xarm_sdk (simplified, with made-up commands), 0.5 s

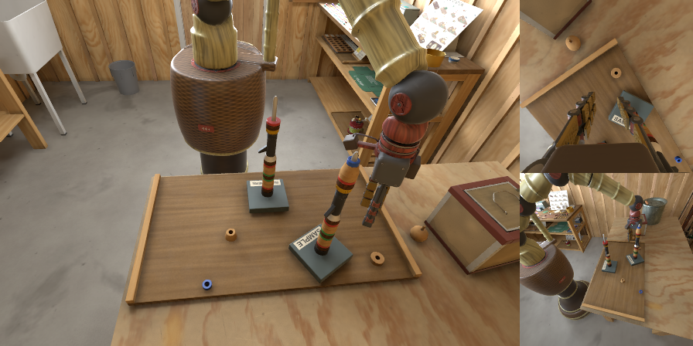R 583 528 140, 0 5 -100, 97 -24 -1, 45. Camera 1018 332 622, -72 -10 -69, -18 98 4
arm.set_servo_cartesian([583.5, 527.9, 140.1, -179.5, -3.0, 76.1])
arm.set_gripper_position(293)

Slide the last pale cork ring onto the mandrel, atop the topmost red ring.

arm.set_servo_cartesian([627.1, 579.9, 78.6, -179.7, -3.6, 75.3])
